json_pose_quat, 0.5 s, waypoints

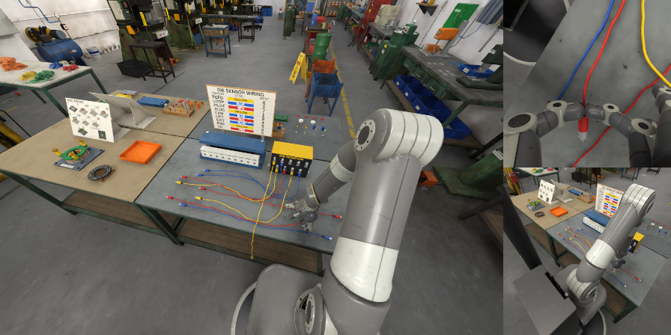R 459 38 41, 3 2 -100, 79 61 3, 0, tips 0 -16 157, 30 105 171, 0 6 160, -30 105 171. Base. Camera 16 179 890, 64 19 -74, 29 -96 0
{"arm": {"position": [0.459, 0.038, 0.041], "rotation": [0.010, 0.443, 0.896, 0.014], "gripper": 0.000, "thumb": [0.000, -0.016, 0.157], "index": [0.030, 0.105, 0.171], "middle": [0.000, 0.006, 0.160], "ring": [-0.030, 0.105, 0.171]}, "base": [0.000, 0.000, 0.000]}

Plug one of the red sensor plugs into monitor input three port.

{"arm": {"position": [0.537, 0.077, 0.078], "rotation": [0.033, 0.296, 0.951, 0.076], "thumb": [0.000, -0.007, 0.152], "index": [0.030, 0.094, 0.176], "middle": [0.000, -0.008, 0.151], "ring": [-0.030, 0.101, 0.174]}}
